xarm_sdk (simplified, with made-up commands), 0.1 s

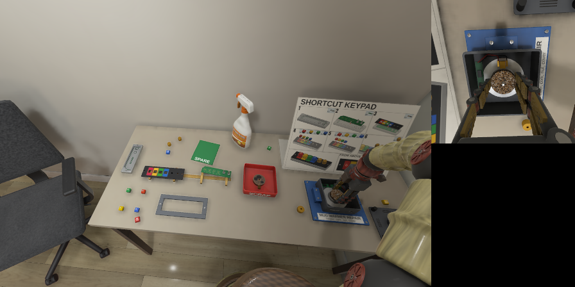R 551 -252 55, 0 0 -100, -99 -13 0, 54. Base. Camera 53 205 878, 62 14 -77, 22 -98 0
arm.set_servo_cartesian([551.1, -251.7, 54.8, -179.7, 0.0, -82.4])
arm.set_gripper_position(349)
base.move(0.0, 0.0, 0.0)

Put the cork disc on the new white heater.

arm.set_servo_cartesian([550.9, -251.6, 53.0, -179.7, 0.0, -82.4])
arm.set_gripper_position(420)
base.move(0.0, 0.1, 0.0)
